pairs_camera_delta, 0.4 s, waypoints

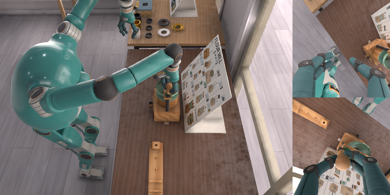R 108 -42 1194, 0 58 82, -49 -71 50, 13, tips 0 -15 144, 12 15 146, -12 16 146. L -94 -342 1381, 3 62 78, 78 48 -41, 39, tips 0 29 145, 12 -28 146, -12 -28 146. Base. Camera 1221, -3 -62 -79

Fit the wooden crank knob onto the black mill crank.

R: position x=+0 y=+8 z=+10 grip=-13 thumb thumb_x=+0 thumb_y=+22 thumb_z=-10 index index_x=+0 index_y=-19 index_z=-8 middle middle_x=+0 middle_y=-20 middle_z=-9 | L: position x=+0 y=+0 z=+0 grip=-1 thumb thumb_x=+0 thumb_y=+0 thumb_z=+0 index index_x=+0 index_y=+0 index_z=+0 middle middle_x=+0 middle_y=+1 middle_z=+0 | base forward=+0 left=+0 turn_left=+0.0
